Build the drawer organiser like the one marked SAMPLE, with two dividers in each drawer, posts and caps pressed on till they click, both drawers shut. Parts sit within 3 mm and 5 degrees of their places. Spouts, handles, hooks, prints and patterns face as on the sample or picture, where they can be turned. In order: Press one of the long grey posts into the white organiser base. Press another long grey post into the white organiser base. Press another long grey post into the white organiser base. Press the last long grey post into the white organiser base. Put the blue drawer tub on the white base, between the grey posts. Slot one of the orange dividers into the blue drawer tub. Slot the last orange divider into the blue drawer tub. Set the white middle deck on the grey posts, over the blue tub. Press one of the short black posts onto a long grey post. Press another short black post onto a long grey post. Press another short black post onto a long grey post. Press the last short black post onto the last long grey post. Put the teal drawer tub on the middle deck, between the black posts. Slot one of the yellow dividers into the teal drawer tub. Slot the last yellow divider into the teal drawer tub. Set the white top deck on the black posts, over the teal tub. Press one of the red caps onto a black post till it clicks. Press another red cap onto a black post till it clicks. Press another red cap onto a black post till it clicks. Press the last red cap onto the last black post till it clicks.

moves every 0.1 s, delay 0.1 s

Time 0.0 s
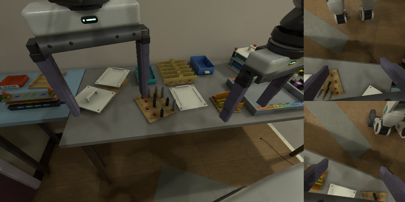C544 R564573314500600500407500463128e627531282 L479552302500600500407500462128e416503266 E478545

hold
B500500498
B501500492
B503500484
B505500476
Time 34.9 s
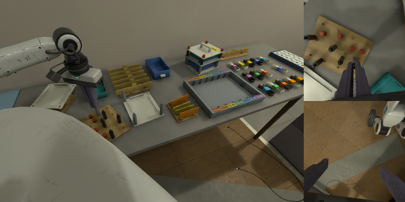C545 R605573211500600500424500565128e605531141 L441608348500600500404500527006e383546301 E540546

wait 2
L500491500e502503502
L502480501e503501505
L508468505e507495513
L516461510
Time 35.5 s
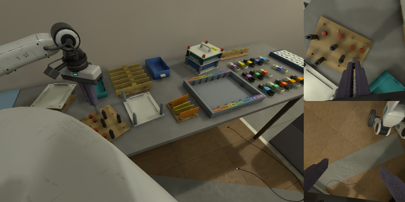C545 R605573211500600500424500565128e605531141 L442603349500600500404500527006e383547302 E540546

L529464519
L541472526
L549482532
L552491534
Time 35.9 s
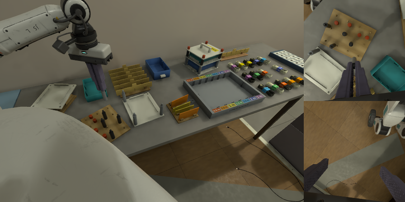C545 R605573211500600500424500565128e605531141 L454589356500600499404500527006e393536316 E540546

L552498534
L552502534
L551507533e551482524
L547512531
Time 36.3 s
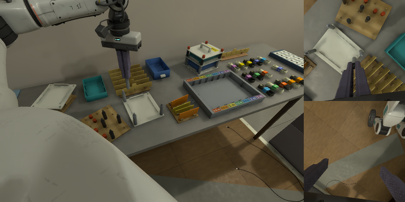C545 R605573211500600500424500565128e605531141 L477586371499600499404500527006e414524332 E540546

L537518525
L525522517
L512520510
L504516504
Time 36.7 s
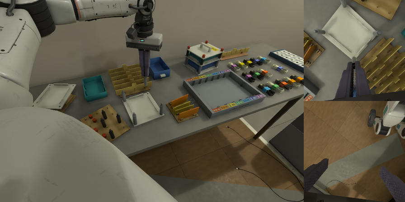C545 R605573211500600500424500565128e605531141 L494593382500600499404500527006e433521339 E540546

L500509501
hold
hold
hold
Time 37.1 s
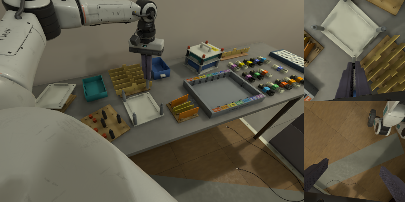C545 R605573211500600500424500565128e605531141 L495598383500600500404500527006e434523339 E540546

L500507501
L500514501
L500517501
L500517500
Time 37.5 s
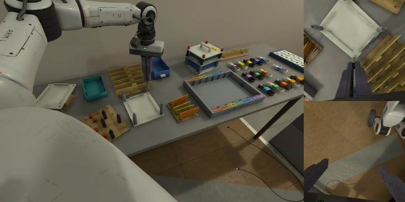C545 R605573211500600500424500565128e605531141 L495601383500600500404500527006e435524340 E540546

L500513500
L499510500
L500508500
L500506500
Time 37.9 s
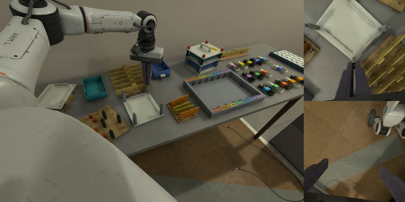C545 R605573211500600500424500565128e605531141 L495606383500600500404500527006e435526340 E540546

L500503500
L500503500
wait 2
L500509500
L500515500
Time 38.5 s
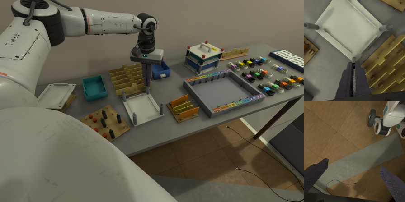C545 R605573212500600500424500565128e605531141 L495608383500600500404500527006e435527340 E540546

L499520500
L499524500
L499525500
hold
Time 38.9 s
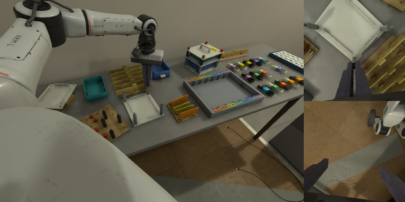C545 R605573212500600501424500565128e605531142 L496608384500600500404500527006e436528342 E540546

hold
L499511500
L499499500e498494499
L499497500e499493499
L500496500e500498500
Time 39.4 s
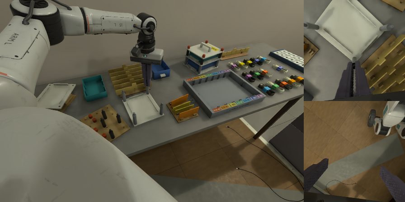C545 R605573211500600500424500565128e605531140 L495608383500600500404500527006e435526340 E540546

hold
hold
R506501499500503500500 L500502500
R514500498500507500500 L500503499499500500515
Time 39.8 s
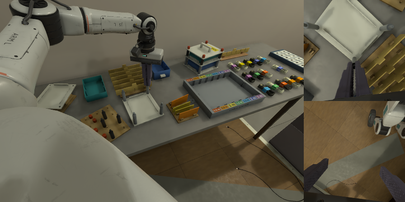C545 R605573211500600500424500565128e605531141 L495607383500600500404500527006e435526340 E540546

R522500498500511500500 L500502499
R528501497500514500500 L500499499500500501540
R528501497500514500500 L500491500500500501540
R525500497500512499500 L500482500500500500540
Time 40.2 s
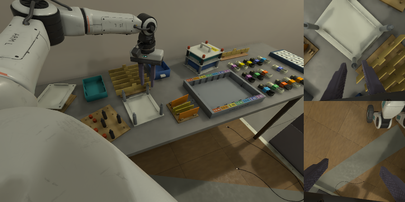C545 R616573210499600500438499578128e605532141 L495607383500600500404500527049e435526340 E540546

R518500498500508499500 L500480500500500500540
R511500499500505499500 L499484500499500500540
R505500500 L500491500499500500521
R502500500500501500500 L500498500500500500500
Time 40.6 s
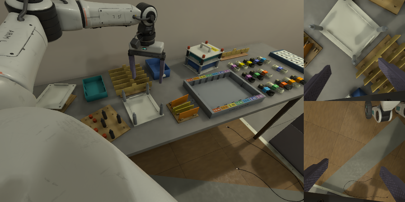C545 R622573209500600500447500585128e605532141 L495600383500600500404500527118e435524340 E540546

hold
hold
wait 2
B503500502
L500500500 B513500506
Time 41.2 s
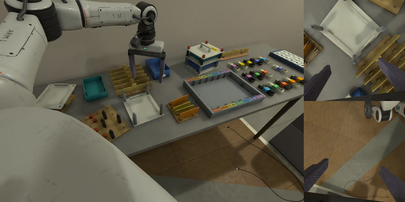C545 R623573209500600500447500585128e605531141 L495600383500600500404500527118e435524340 E540546

B527500512
B540501519
R501501502499500500500 B550501524
R500500502 L499501501 B556501526
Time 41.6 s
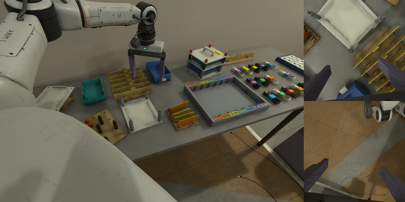C545 R623573210500600500447500585128e602532138 L495600383500600500404500527118e434524338 E540546

B559501527
B558502527
B553502525
B545501522
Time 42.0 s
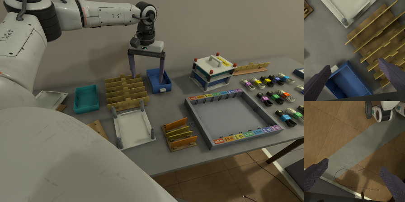C545 R623573210500600500447500585128e602531138 L495600383500600500404500527118e433524338 E540546

B534500517
R499500498 L501499499 B522500510
hold
hold
